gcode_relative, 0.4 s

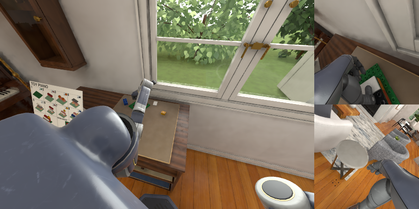R 366 -417 1054, 2 -1 -100, -65 -76 -1, 96, tips 15 -12 123, 21 106 124, 4 106 125, -13 107 122, -28 104 102. L 428 660 826, 0 0 -100, 12 -99 0, 19, tips 17 -23 106, 17 -71 108, 6 -44 74, -9 -40 66, -21 -39 59. Base. Head 48 43. Camera 89 63 1410, 49 55 -68, 75 -67 0

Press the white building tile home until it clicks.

T1 G91 G1 X-0.5 Y-1.3 Z-0.3
T2 G91 G1 X-1.7 Y-2.3 Z-12.1 A-0.2 B0.2 C0.4 S18.7
